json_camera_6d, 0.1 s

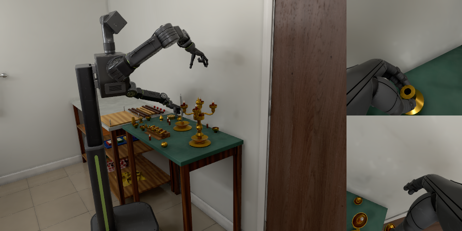R 153 -301 1679, 6 96 29, 95 -14 28, 81, tips 13 -11 103, 20 89 104, 5 90 105, -8 34 56, -18 33 50. L 50 4 2220, 26 94 -24, -92 17 -35, 20, tips 13 -23 104, 20 -55 105, 6 -55 105, -9 -34 51, -18 -33 46. Base. Camera 695, -6 -95 -29
{"right": {"position": [0.153, -0.301, 1.679], "rotation": [-0.305, -0.258, 0.917, 0.951, -0.144, 0.275], "gripper": 0.081, "thumb": [0.013, -0.011, 0.103], "index": [0.020, 0.089, 0.104], "middle": [0.005, 0.090, 0.105], "ring": [-0.008, 0.034, 0.056], "little": [-0.018, 0.033, 0.050]}, "left": {"position": [0.050, 0.004, 2.220], "rotation": [0.290, -0.310, -0.905, -0.921, 0.166, -0.352], "gripper": 0.020, "thumb": [0.013, -0.023, 0.104], "index": [0.020, -0.055, 0.105], "middle": [0.006, -0.055, 0.105], "ring": [-0.009, -0.034, 0.051], "little": [-0.018, -0.033, 0.046]}, "base": [0.000, 0.000, 0.000]}

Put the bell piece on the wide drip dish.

{"right": {"position": [0.152, -0.301, 1.679], "rotation": [-0.305, -0.258, 0.917, 0.951, -0.144, 0.275], "gripper": 0.081, "thumb": [0.013, -0.010, 0.103], "index": [0.020, 0.089, 0.104], "middle": [0.005, 0.090, 0.105], "ring": [-0.008, 0.034, 0.056], "little": [-0.018, 0.033, 0.050]}, "left": {"position": [0.048, -0.031, 2.206], "rotation": [0.284, -0.310, -0.908, -0.924, 0.163, -0.345], "gripper": 0.005, "thumb": [0.014, -0.040, 0.099], "index": [0.019, -0.048, 0.103], "middle": [0.005, -0.047, 0.102], "ring": [-0.009, -0.034, 0.049], "little": [-0.018, -0.033, 0.044]}, "base": [0.000, 0.000, 0.000]}
